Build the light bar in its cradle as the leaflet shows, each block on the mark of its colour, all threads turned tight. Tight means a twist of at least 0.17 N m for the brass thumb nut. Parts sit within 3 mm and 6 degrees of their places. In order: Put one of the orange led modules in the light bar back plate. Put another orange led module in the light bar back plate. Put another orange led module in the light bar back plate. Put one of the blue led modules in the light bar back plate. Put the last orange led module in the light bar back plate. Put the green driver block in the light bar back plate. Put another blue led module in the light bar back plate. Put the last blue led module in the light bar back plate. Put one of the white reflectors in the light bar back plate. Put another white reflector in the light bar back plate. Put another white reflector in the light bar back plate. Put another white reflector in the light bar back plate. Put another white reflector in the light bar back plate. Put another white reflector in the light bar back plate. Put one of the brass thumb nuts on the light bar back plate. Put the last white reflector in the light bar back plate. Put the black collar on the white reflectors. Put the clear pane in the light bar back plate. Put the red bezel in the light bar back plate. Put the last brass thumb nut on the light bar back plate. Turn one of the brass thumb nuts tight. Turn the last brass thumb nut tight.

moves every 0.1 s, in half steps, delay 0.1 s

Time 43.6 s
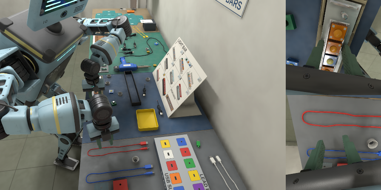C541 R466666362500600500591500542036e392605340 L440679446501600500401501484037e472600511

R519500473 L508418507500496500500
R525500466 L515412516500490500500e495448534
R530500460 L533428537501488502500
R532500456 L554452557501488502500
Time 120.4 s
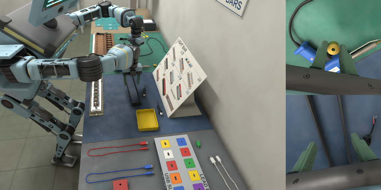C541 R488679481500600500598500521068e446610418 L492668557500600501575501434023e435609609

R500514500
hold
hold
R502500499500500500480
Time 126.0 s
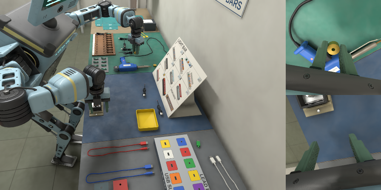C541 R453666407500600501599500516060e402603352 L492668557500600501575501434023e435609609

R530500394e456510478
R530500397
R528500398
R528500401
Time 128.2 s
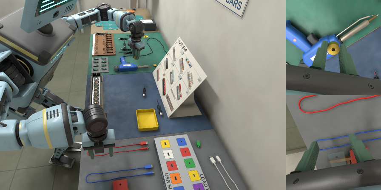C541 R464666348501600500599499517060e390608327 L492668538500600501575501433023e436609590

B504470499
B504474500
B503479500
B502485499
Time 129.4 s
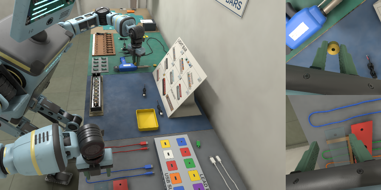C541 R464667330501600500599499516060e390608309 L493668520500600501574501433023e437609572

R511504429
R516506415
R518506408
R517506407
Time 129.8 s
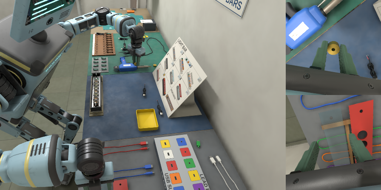C541 R467667316501600500599499516060e389609309 L493668520500600501574501433023e437609572

R517510407e522500509
R517518414e528500511
R511540439
R506564465
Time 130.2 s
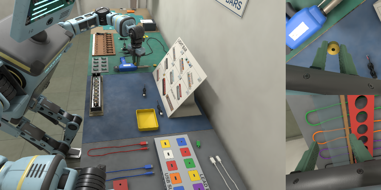C541 R470670296501600501599499516060e394610310 L493668520500600501574501433023e437609572

R502564486
R502548496
R500528500
R500512500
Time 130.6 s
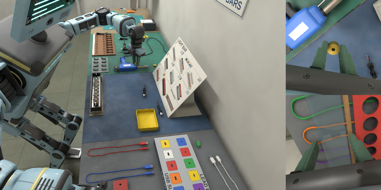C541 R471682292501600500599499516060e397614311 L493668520500600501574501433023e437609572

R500504500
hold
R500500500500502500487
hold
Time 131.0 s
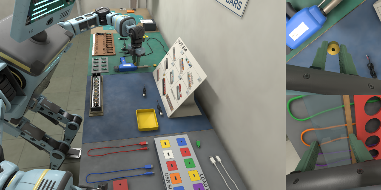C541 R471684292501600500599499516060e397615311 L493668520500600501574501433023e437609572

hold
hold
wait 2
R500470500
R500440503
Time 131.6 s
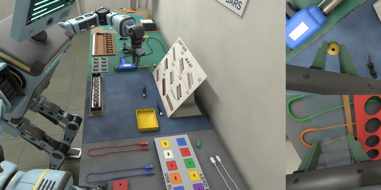C541 R471683292501600500599499516053e397614311 L493668520500600501574501433023e437609572

R496420521
R491420542
R486442571e471478492
R481472595e471484492
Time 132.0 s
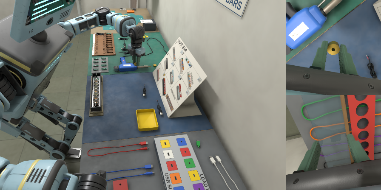C541 R470669296501600500599499516053e394610310 L493668520500600501574501433023e437609572

R478492607
R478500610
R480500609
R477502608
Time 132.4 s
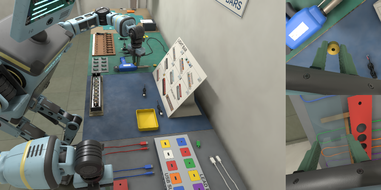C541 R466665318501600499599499516053e389608309 L493668520500600501574501433023e437609572

R478502610e508490504
R478502610
R480500609
R480502609
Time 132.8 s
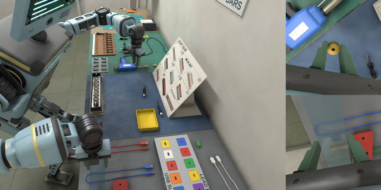C541 R461665341501600500599499516053e390607309 L493668520500600501574501433023e437609572

R478500607e539486518
R477500608e545482523
R478500607e552482528
R480500609e558484534
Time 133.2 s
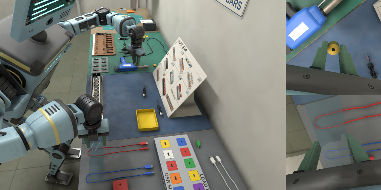C541 R456665365501600500599499516053e399604313 L493668520500600501574501433023e437609572

R480500609e561478541
R478500607
R477500605
R478498607
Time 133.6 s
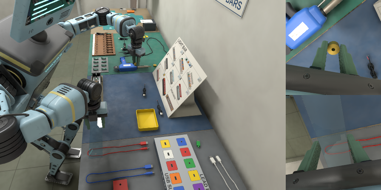C541 R452666388501600500599499516053e413600323 L493668520500600501574501433023e437609572

R480500609e568482574
R480500609e565478582
R478500607e560484585
R478500607e556490593
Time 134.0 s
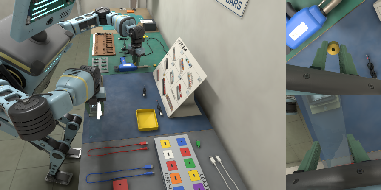C541 R447665412501600500599499516053e427596339 L493668520500600501574501433023e437609572

R478500607e549488598
R478498607
R480498606
R480500606
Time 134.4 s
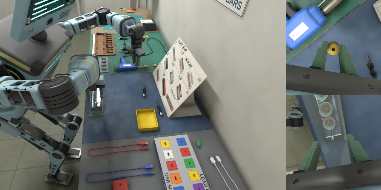C541 R442665435500600500599500516053e439594360 L493668520500600501574501433023e437609572

R478502607
R479506601e513504600
R485518576e507504578
R492528546
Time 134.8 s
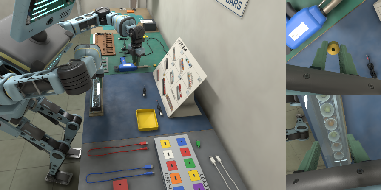C541 R437666458500600500599500516053e443594383 L493668520500600501574501433023e437609572

R496524518
R498514504
R500510500
R500510500
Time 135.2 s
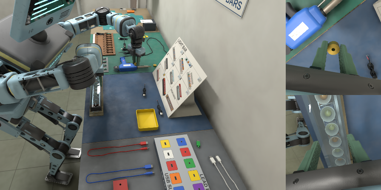C541 R436671465500600500599500516053e444597390 L493668520500600501574501433023e437609572

R502510499
R502510499
R500510500
R500510500
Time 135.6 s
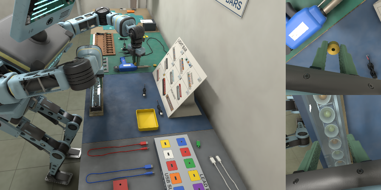C541 R436673465500600500599500516053e444598390 L493668520500600501574501433023e437609572

R500506500
hold
hold
R500504500
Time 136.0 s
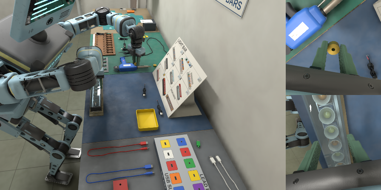C541 R436674465500600500599500516053e445599390 L493668520500600501574501433023e437609572

R500508500
R500508500
R500506500500500500510
R500506500500500500508
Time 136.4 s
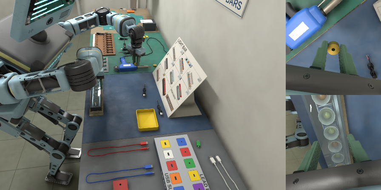C541 R436675465501600500599499516053e445599391 L493668520500600501574501433023e437609572

R500504500
hold
hold
hold
R503476490
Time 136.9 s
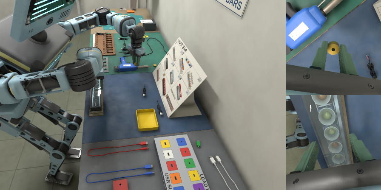C541 R436676465501600500599499516061e445599391 L493668520500600501574501433023e437609572

R507456477
R519460443
R529478413
R535490398
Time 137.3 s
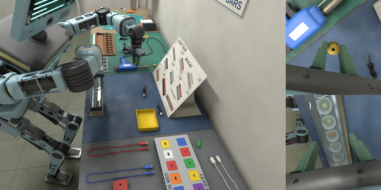C541 R438669459501600500599499516061e444596383 L493668520500600501574501433023e437609572

R534498396e478498399
R535502398e472498403
R535500398
R534500396
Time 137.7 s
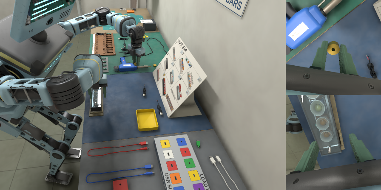C541 R446668436501600501599499516061e439596361 L493668520500600501574501433023e437609572

R535500398
R535502398
R535502398e450510425
R535500398e449508433
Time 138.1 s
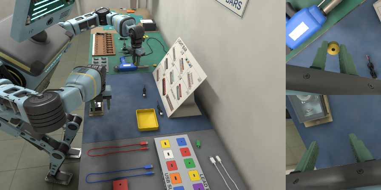C541 R454668414501600501599499516061e430598341 L493668520500600501574501433023e437609572

R537500397e448510439
R537502397e450508448
R535500398
R535500398
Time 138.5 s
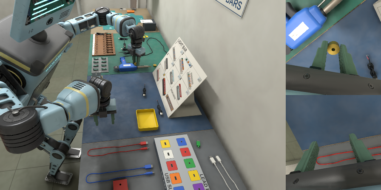C541 R462669391501600501599499516061e419600328 L493668520500600501574501433023e437609572

R534500396
R535500398
R535500398
R535500398e478508484
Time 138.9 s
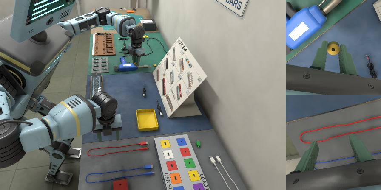C541 R469668368501600501599499516061e410604319 L493668520500600501574501433023e437609572

R537500397e484504489
R537500397e490504493
R533502402498500501500e495506496
R527502417e503506500
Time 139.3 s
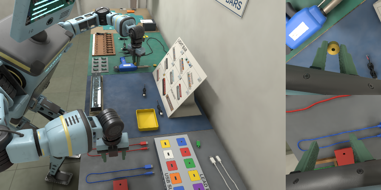C541 R477669346501600501599499516061e406606317 L493668520500600501574501433023e437609572

R523500437
R512500466
R504500489
hold
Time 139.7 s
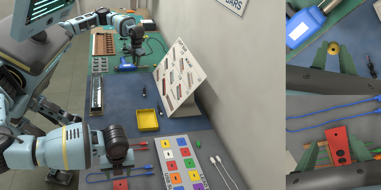C541 R482669332500600500599500516061e406607317 L493668520500600501574501433023e437609572

hold
hold
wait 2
R500500503
hold
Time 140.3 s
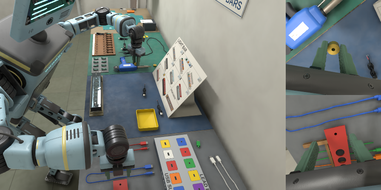C541 R482669332500600500599500516061e406607317 L493668520500600501574501433023e437609572

hold
hold
R507502472
R511504442
R514506416
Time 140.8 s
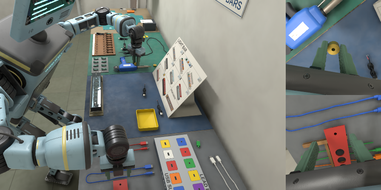C541 R482669330500600500599500516061e406607317 L493668520500600501574501433023e437609572

R519504403
R521506396
R521510399
R516530412
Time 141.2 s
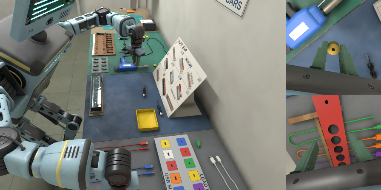C541 R486670310500600500599500516061e409610319 L493668520500600501574501433023e437609572

R514548432
R508556461
R503552488
R502532499
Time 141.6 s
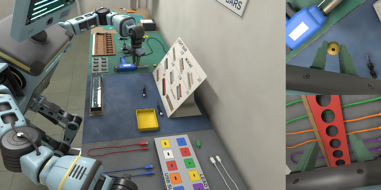C541 R489679295500600501599500516061e418616324 L493668520500600501574501433023e437609572

R500514500
hold
hold
hold
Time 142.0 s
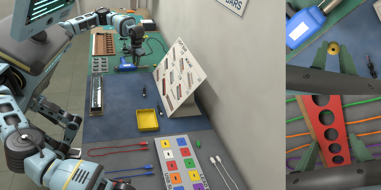C541 R489683295500600500599500516061e418619325 L493668520500600501574501433023e437609572

R500500500500500500486
hold
hold
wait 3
R500470500
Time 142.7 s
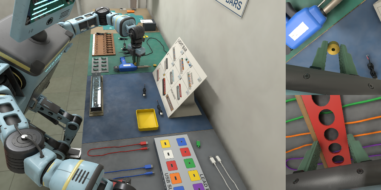C541 R489683295501600500599499516054e418619325 L493668520500600501574501433023e437609572

R500440503
R493418520e477450483
R485420544
R478444570
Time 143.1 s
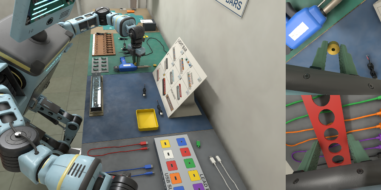C541 R488673297501600500599499516054e415612323 L493668520500600501574501433023e437609572

R473474591
R469492601
R467498605
R467500605e476492488
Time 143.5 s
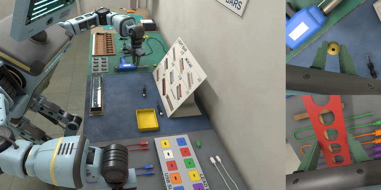C541 R483665315501600499599499516054e405607316 L493668520500600501574501433023e437609572

R468500607e486486495
R468500607
R468502607
R470500609
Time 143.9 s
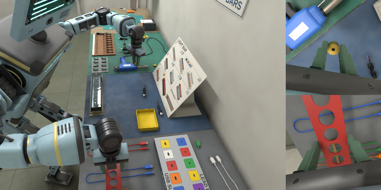C541 R476665337501600499599500516054e402605315 L493668520500600501574501433023e437609572

R468500607
R467500605e521488514
R467500605e529484521
R467500605e535484526
